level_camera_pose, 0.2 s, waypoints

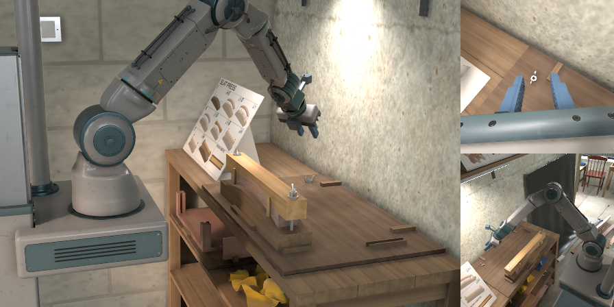R 230 409 1759, 39 69 61, 84 1 -54, 36. Base. Camera 596, 0 26 97, 100 -1 0
R558602690539569561584501446036 B500500500

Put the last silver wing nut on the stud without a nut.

R560603696549568554574500433033
